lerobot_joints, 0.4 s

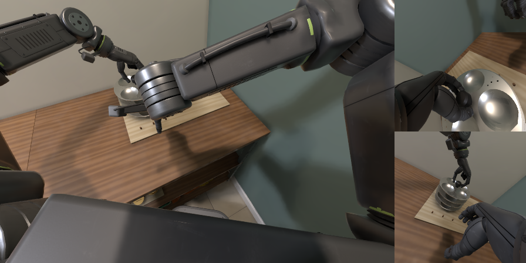R joints 115 2 -98 117 70 -70 108, 360 154 183, -6 17 -98, 95 32 0, 64, tips 12 1 105, 18 77 105, 3 77 105, -11 78 102, -23 77 91. L joints 107 61 -108 81 125 -62 -49, 561 312 158, -1 1 -100, -49 87 2, 35, tips 16 -15 104, 19 -63 105, 4 -62 105, -8 -35 48, -18 -35 44. Torso joints 664. Base. Camera 124 12 501, 55 7 -83, 13 -99 0
{"right_j1.pos": 115.2, "right_j2.pos": 2.3, "right_j3.pos": -97.9, "right_j4.pos": 117.1, "right_j5.pos": 70.0, "right_j6.pos": -69.7, "right_j7.pos": 108.3, "right_grip.pos": 79, "right_thumb_x.pos": 12.4, "right_thumb_y.pos": 0.8, "right_thumb_z.pos": 104.8, "right_index_x.pos": 18.0, "right_index_y.pos": 77.1, "right_index_z.pos": 105.2, "right_middle_x.pos": 3.3, "right_middle_y.pos": 77.4, "right_middle_z.pos": 105.2, "right_ring_x.pos": -10.5, "right_ring_y.pos": 78.2, "right_ring_z.pos": 102.3, "right_little_x.pos": -22.9, "right_little_y.pos": 77.0, "right_little_z.pos": 91.0, "left_j1.pos": 106.5, "left_j2.pos": 61.2, "left_j3.pos": -107.8, "left_j4.pos": 81.5, "left_j5.pos": 124.6, "left_j6.pos": -62.1, "left_j7.pos": -48.9, "left_grip.pos": 44, "left_thumb_x.pos": 15.5, "left_thumb_y.pos": -14.6, "left_thumb_z.pos": 104.4, "left_index_x.pos": 19.4, "left_index_y.pos": -62.6, "left_index_z.pos": 105.3, "left_middle_x.pos": 4.4, "left_middle_y.pos": -62.1, "left_middle_z.pos": 104.8, "left_ring_x.pos": -8.4, "left_ring_y.pos": -35.5, "left_ring_z.pos": 47.9, "left_little_x.pos": -18.5, "left_little_y.pos": -34.6, "left_little_z.pos": 43.9, "t1.pos": 663.8, "forward.pos": 0.0, "left.pos": 0.0, "turn_left.pos": 0.0}

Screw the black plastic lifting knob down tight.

{"right_j1.pos": 115.1, "right_j2.pos": 2.3, "right_j3.pos": -98.0, "right_j4.pos": 117.1, "right_j5.pos": 69.9, "right_j6.pos": -69.6, "right_j7.pos": 108.3, "right_grip.pos": 80, "right_thumb_x.pos": 12.2, "right_thumb_y.pos": 0.7, "right_thumb_z.pos": 104.8, "right_index_x.pos": 18.0, "right_index_y.pos": 77.2, "right_index_z.pos": 105.1, "right_middle_x.pos": 3.3, "right_middle_y.pos": 77.6, "right_middle_z.pos": 105.3, "right_ring_x.pos": -10.5, "right_ring_y.pos": 78.4, "right_ring_z.pos": 102.3, "right_little_x.pos": -23.4, "right_little_y.pos": 78.8, "right_little_z.pos": 90.4, "left_j1.pos": 120.3, "left_j2.pos": 64.3, "left_j3.pos": -122.1, "left_j4.pos": 104.0, "left_j5.pos": 79.8, "left_j6.pos": -51.9, "left_j7.pos": 37.2, "left_grip.pos": 45, "left_thumb_x.pos": 12.9, "left_thumb_y.pos": -13.9, "left_thumb_z.pos": 104.4, "left_index_x.pos": 19.2, "left_index_y.pos": -63.6, "left_index_z.pos": 105.3, "left_middle_x.pos": 5.4, "left_middle_y.pos": -63.2, "left_middle_z.pos": 104.7, "left_ring_x.pos": -8.4, "left_ring_y.pos": -34.5, "left_ring_z.pos": 52.9, "left_little_x.pos": -18.5, "left_little_y.pos": -33.7, "left_little_z.pos": 47.7, "t1.pos": 664.3, "forward.pos": -0.1, "left.pos": 0.1, "turn_left.pos": 0.0}
